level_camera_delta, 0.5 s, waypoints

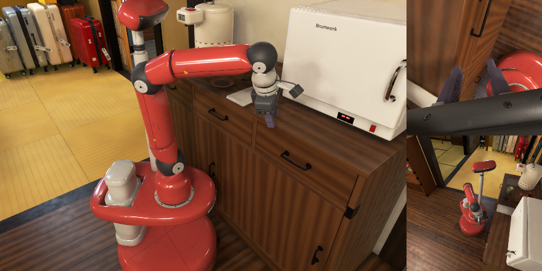R 200 431 744, 28 92 27, -35 36 -86, 39. Camera 655, -1 55 83, 100 2 0

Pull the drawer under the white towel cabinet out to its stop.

R513582465542537466489
